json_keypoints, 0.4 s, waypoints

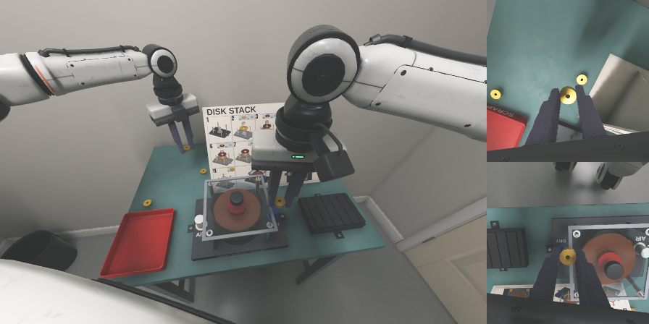R 354 -7 1060, 1 0 -100, -20 98 -1, 24. L 518 320 1008, 0 1 -100, 81 -58 0, 25. Base. Head 15 45. Camera 149 21 1366, 69 18 -71, 25 -97 0
{"right": {"points": [352.7, -7.0, 1180.2, 358.4, -29.0, 1060.4, 349.4, 14.3, 1060.1]}, "left": {"points": [518.4, 319.0, 1127.6, 536.5, 306.8, 1007.6, 500.3, 332.9, 1007.7]}, "base": [0.0, 0.0, 0.000], "head": [0.254, 0.783]}

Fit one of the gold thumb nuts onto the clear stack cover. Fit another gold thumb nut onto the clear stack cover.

{"right": {"points": [331.3, 1.0, 1175.9, 333.5, -8.7, 1055.9, 328.7, 11.6, 1056.0]}, "left": {"points": [436.8, 222.1, 1180.4, 446.7, 220.8, 1060.4, 426.5, 223.3, 1060.4]}}
